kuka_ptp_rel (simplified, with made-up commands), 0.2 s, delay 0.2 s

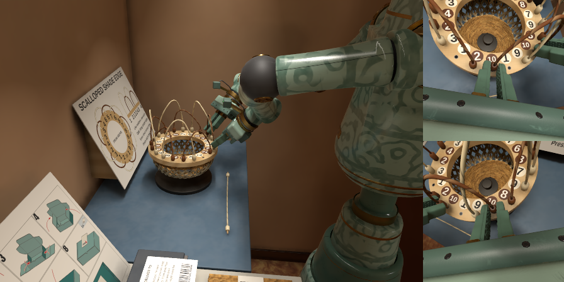R joints 37 25 -45 85 67 -60 2, 559 -86 159, 47 53 -71, 74 -67 -1, 12. L joints 82 8 -121 94 48 -79 134, 506 2 159, 70 -7 -71, -8 -100 1, 11. Torso joints 450. Base. Camera 250 920 651, 25 -85 -46, -95 -30 3

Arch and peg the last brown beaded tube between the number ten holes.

R: PTP_REL {A1 -0.11, A2 -0.24, A3 -0.09, A4 -0.75, A5 -0.08, A6 0.61, A7 -0.71}
R: GRIP(0.3)
L: PTP_REL {A1 -0.30, A2 -0.31, A3 -0.55, A4 -0.67, A5 -0.52, A6 0.61, A7 0.24}
L: GRIP(0.2)
SET_torso({t1 -1.0})
